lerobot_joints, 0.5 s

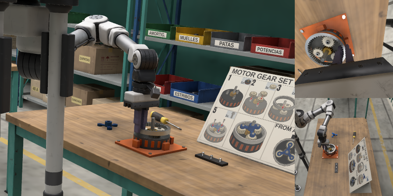R joints -5 106 90 137 79 79 -14, 384 -298 68, 1 -1 -100, -89 45 -1, 10. Torso joints 635. Base. Camera -1023 -893 464, 91 37 -19, 39 -92 9
{"j1.pos": -4.8, "j2.pos": 106.3, "j3.pos": 89.6, "j4.pos": 136.7, "j5.pos": 78.9, "j6.pos": 78.5, "j7.pos": -14.4, "grip.pos": 9, "t1.pos": 634.9, "forward.pos": 0.0, "left.pos": 0.0, "turn_left.pos": 0.0}

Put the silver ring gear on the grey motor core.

{"j1.pos": -4.6, "j2.pos": 106.1, "j3.pos": 90.4, "j4.pos": 137.0, "j5.pos": 80.0, "j6.pos": 78.1, "j7.pos": -14.8, "grip.pos": 0, "t1.pos": 635.0, "forward.pos": -0.2, "left.pos": 0.0, "turn_left.pos": 0.0}
